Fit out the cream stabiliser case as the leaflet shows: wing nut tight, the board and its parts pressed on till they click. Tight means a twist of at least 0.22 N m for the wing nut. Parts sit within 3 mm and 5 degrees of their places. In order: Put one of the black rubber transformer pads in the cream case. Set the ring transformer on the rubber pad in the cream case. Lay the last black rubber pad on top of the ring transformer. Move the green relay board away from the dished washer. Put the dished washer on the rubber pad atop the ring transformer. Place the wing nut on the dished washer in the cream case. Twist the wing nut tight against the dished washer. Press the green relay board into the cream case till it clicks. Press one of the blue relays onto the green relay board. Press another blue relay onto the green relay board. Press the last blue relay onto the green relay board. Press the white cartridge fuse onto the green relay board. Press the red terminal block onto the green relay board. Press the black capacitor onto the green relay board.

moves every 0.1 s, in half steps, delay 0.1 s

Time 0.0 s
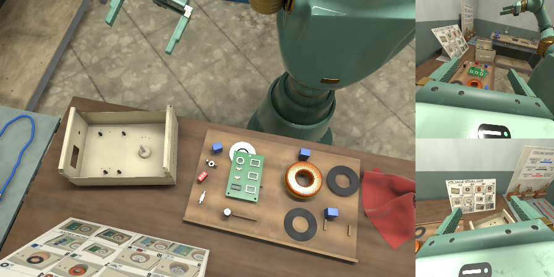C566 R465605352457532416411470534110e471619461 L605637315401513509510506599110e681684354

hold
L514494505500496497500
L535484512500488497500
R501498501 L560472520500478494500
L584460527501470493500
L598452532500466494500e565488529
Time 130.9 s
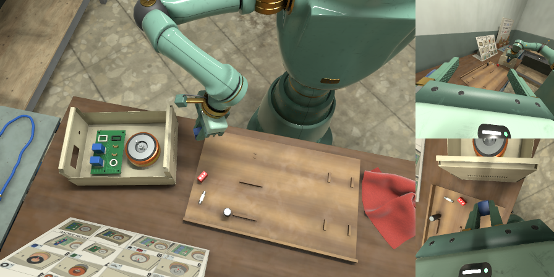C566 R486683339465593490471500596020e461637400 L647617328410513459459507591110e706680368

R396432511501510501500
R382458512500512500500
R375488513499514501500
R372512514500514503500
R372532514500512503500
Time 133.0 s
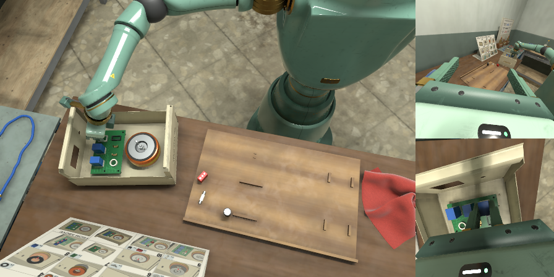C566 R408703347463593499498500600020e458640412 L647617328410513459459507591110e706680368

R501522501
R500520500
R500518500
R497522500
R497520500
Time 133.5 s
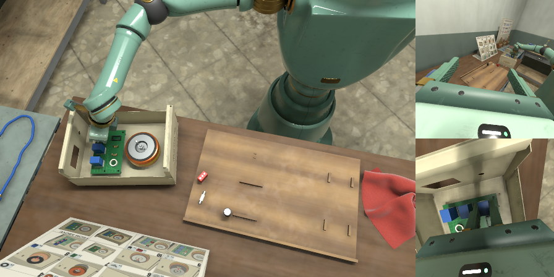C566 R409707347461592500499499600020e459641411 L648617329410513459459507591110e706680368

hold
hold
hold
R497508500
R500502500
R500498500
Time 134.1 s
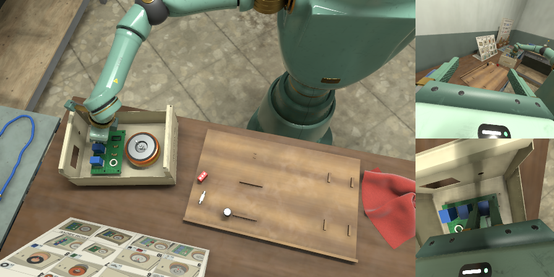C566 R409708347462592500499500600020e459641411 L648617329410513459459507591110e706680368

R500496500
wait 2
R500498500
R500500500501500501514
R500500500501500501510
hold
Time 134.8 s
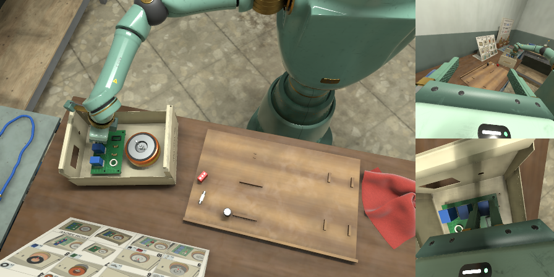C566 R409708347462593501499499600032e459641411 L647617328410513459459507591110e706680368

hold
R500494500
R500470500
R504442498
R517428493499494499500
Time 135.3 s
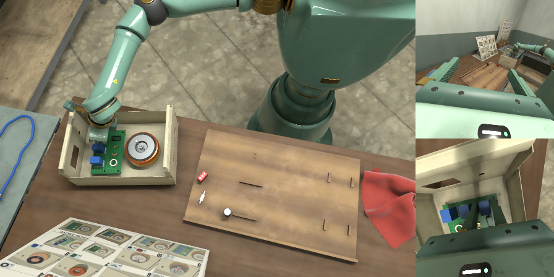C566 R408706347462592501499498600030e459641411 L647617328410513459459507591110e706680368

R533430481497486497500
R563438460497472497500
R592448443497462497500
R610452435496454499500
R611454433494452500494
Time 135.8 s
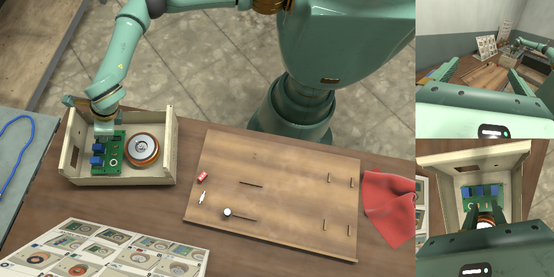C566 R421689339464593492481501598030e458638414 L647617328410513459459507591110e706680368

R613456432494452500500
R615458429494452500500
R615462429493452505500
R615466429492452506500e508490456
R619482427490450508500
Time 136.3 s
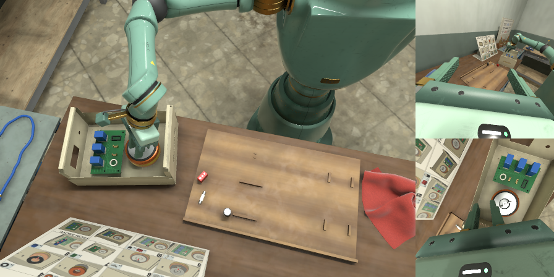C566 R450678321469591473442504581024e459637408 L647617328410513459459507591110e706680368

R617500430491452510500
R606534437491456510500
R591566444491464510500
R573592455492470509500
R562604464493476507500
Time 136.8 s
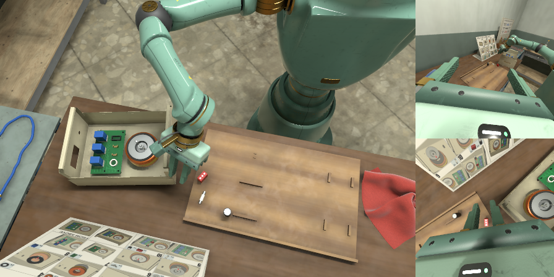C566 R478682304475586455414502552024e463639395 L647617328410513459459507591110e706680368

R545590474495482506500
R532566483496488504500
R515536492
R504514498
hold
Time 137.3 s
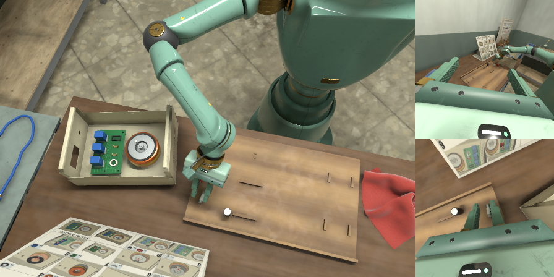C566 R489701297478583449408499539024e466646388 L647617328410513459459507591110e706680368

hold
R499520504499498499500
R496540507
R497550506
R499548501
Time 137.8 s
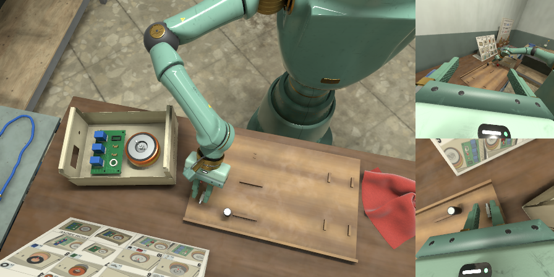C566 R489706298479583448407500538024e466648389 L647617328410513459459507591110e706680368

R501538501e504508496
R500526503
R499512501
R499506501
hold
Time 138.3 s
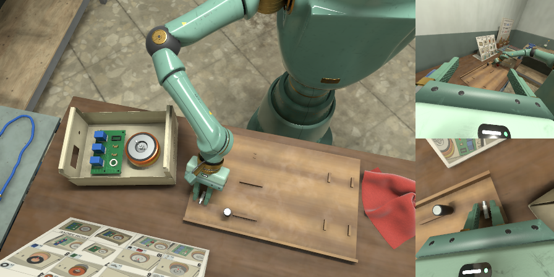C566 R489714298479583448407500538024e467651388 L647617328410513459459507591110e706680368

R500498500500500500476
hold
hold
hold
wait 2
R500472500
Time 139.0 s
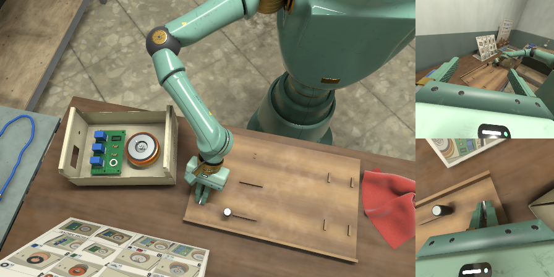C566 R488714298479583448407500538008e467651388 L647617328410513459459507591110e706680368

R497442503
R485414511500498500500
R470398519501494499500
R456388525501492499500
R446388530503492500500
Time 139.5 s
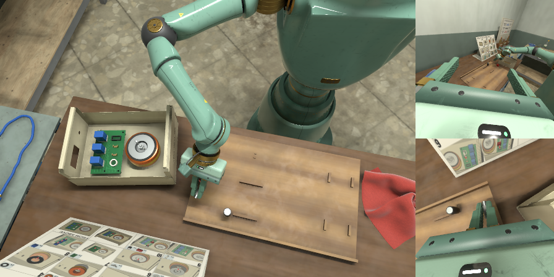C566 R485699300480583448407500536008e464645393 L647617328410513459459507591110e706680368

R437400534501490501500
R424416539501488501500
R408446549501484499500
R398480556501482499500
R394512558500482500500
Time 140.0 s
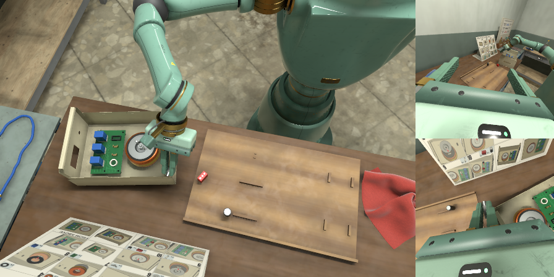C566 R468676310486584447404500526008e459638409 L647617328410513459459507591110e706680368

R397534555500484500500
R398550553500484500500
R401558553499484501500
R402562555499484501500
R405564552499484501500
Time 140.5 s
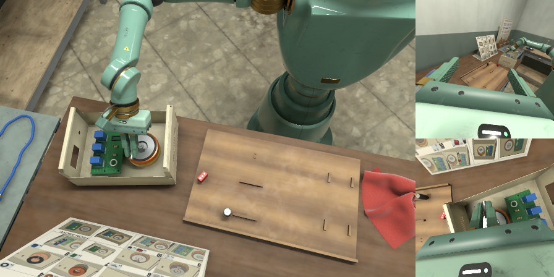C566 R443683322494584446401501512008e458637425 L647617328410513459459507591110e706680368

R416568545499486501500
R430570539499488501500
R457564523
R479554511500496500500
R497532503
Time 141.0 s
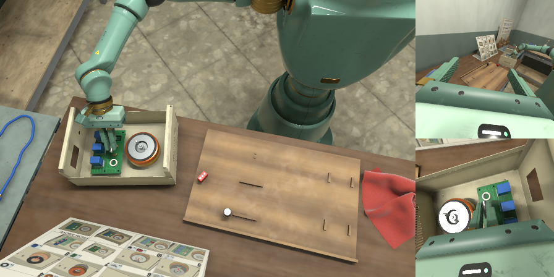C566 R421702335500583445400500500008e458638425 L647617328410513459459507591110e706680368

hold
R503500500
R500498500
hold
R500500500
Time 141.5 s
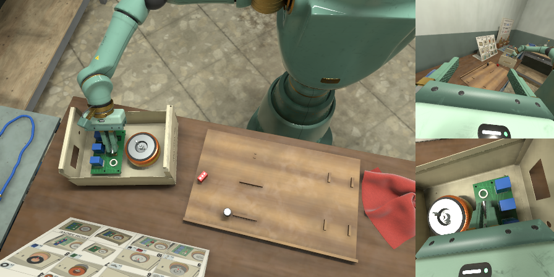C566 R421707335501583445400500499008e458639423 L647617328410513459459507591110e706680368

R501510499
R501520499500500503500
R501522499
R500518497
R501518499
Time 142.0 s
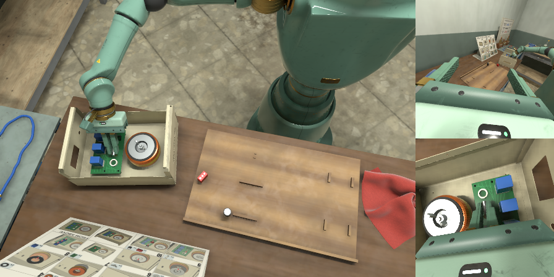C566 R421710334500583445400499499008e458640422 L647617328410513459459507591110e706680368

R500522497
hold
hold
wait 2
R500510500
R500504503
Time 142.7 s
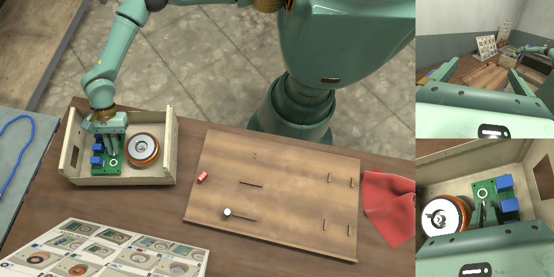C566 R421710334500583444400499499008e458640421 L648617329410513459459507591110e706680368

R500500503
R500496503
R500496503501500499500
hold
hold
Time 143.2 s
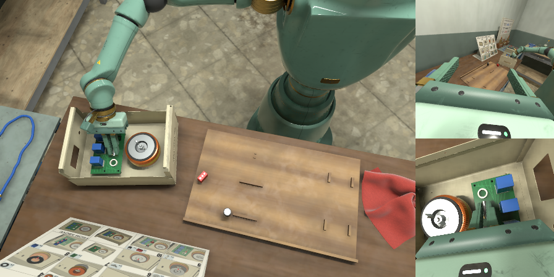C566 R421710334500583445400499498008e458640422 L647617328410513459459507591110e706680368

R500498503
R500498503500500500514
R500500503500500500510
hold
hold
R500494500
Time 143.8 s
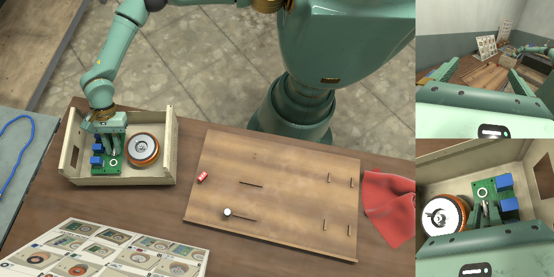C566 R421710335501583445400500498018e458640422 L647617328410513459459507591110e706680368

R501470499
R506444497
R524426492503506500500
R547422486504514498500
R573422479506522497500
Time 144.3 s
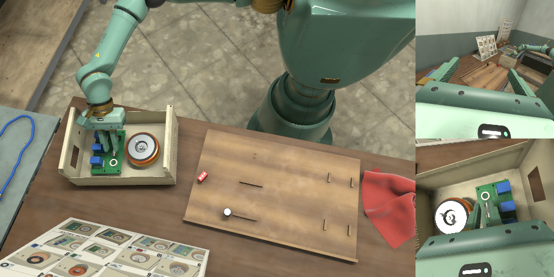C566 R423701334500584445400500500018e458638425 L647617328410513459459507591110e706680368

R591426474508526497500
R602430471508528497500
R606434469507530498511
R609442469506532497500
R610452467506534497500
